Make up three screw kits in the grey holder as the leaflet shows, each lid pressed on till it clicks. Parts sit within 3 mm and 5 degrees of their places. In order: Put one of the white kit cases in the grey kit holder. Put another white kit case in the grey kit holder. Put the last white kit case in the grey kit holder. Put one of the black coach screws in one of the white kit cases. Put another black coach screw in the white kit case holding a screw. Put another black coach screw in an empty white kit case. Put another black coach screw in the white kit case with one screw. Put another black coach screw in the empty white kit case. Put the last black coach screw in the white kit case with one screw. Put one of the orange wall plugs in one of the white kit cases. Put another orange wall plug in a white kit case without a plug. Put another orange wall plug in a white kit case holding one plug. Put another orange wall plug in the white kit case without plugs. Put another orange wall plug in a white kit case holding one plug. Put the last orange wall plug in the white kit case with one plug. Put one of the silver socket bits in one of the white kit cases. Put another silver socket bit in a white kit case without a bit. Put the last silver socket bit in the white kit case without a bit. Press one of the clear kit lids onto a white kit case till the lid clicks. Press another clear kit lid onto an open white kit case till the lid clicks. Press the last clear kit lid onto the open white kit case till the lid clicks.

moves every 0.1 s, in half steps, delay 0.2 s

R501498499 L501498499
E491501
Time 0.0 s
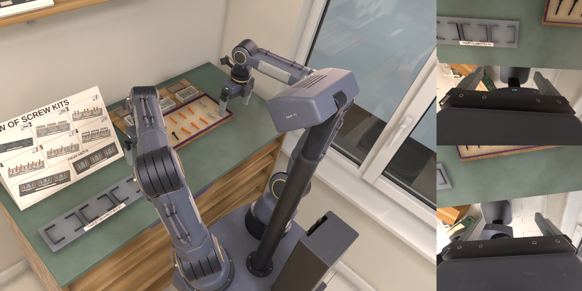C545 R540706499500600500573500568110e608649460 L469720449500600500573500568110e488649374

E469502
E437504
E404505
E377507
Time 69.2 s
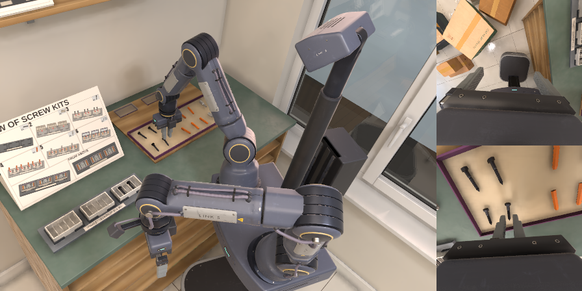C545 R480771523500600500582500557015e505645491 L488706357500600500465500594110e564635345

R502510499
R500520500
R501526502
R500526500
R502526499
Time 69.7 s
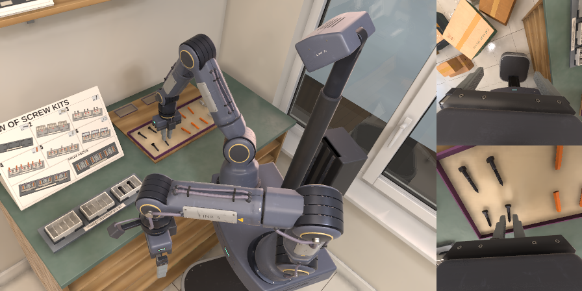C545 R479775523500600500582500557015e502648492 L488706357500600500465500594110e564635345

R502522499
hold
hold
R503498498
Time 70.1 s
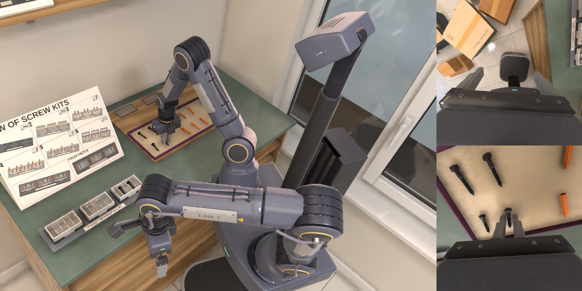C545 R479780523500600500582500557015e499651494 L488706357500600500465500594110e564635345

R503500498500498500497
hold
R503498500
hold
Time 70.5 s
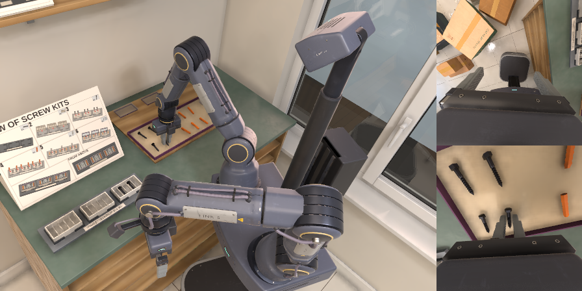C545 R479780523500600500581500558015e499651494 L488706357500600500465500594110e564635345

R503498500498502501497
R502498499
R502498499500500500497
hold
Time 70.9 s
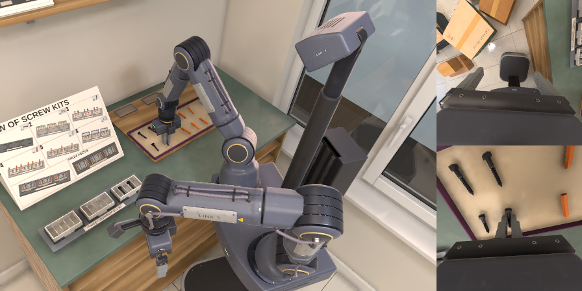C545 R480780523500600499582500558008e500651495 L488706357500600500465500594110e564635345

hold
hold
R503484500
R502468499
R495452491
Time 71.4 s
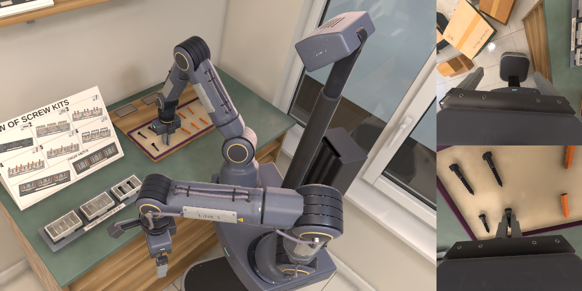C545 R479780523500600500582500558007e500651495 L488706357500600500465500594110e564635345

R488442479501498502500
R471444457
R455458436500496500500
R442472423500494500500
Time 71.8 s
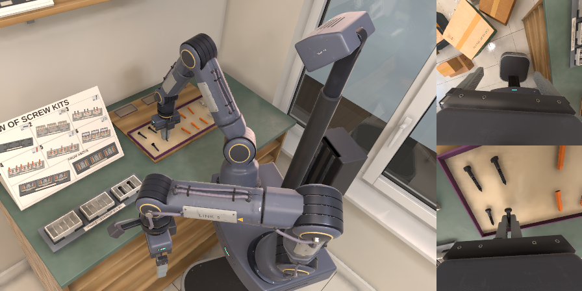C545 R477769520499600500581500558007e507644488 L488706357500600500465500594110e564635345

R443486420500494500500e479498453
R440494417500496500500e470504449
R440498417500496500500
R442500416500494500500
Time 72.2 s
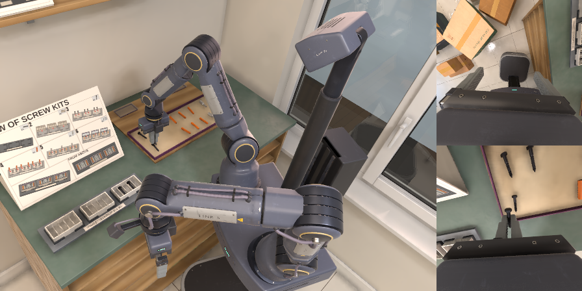C545 R467764506500600500579500561007e506642481 L488706357500600500465500594110e564635345

R440498417500494500500
R439498416498494501500
R439498416498494501500
R442500416500494500500
